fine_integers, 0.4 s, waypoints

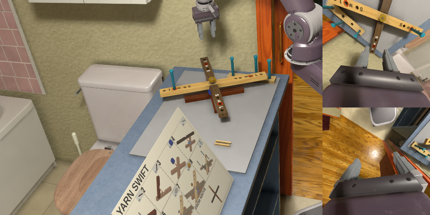R 318 -145 311, 0 0 -100, 0 100 0, 94. L 494 361 260, 12 0 -99, 11 99 1, 39. Base. Camera -1062 898 1078, 81 -15 -57, -29 -94 -16
31841,-14514,31092,2,-31394,45,9400,49384,36120,26049,1713,30152,72,3937,0,0,0

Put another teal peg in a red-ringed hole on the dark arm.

31847,-14595,31074,1,-31404,18,9400,50763,27883,23484,-641,30215,270,3938,8,-1,-1
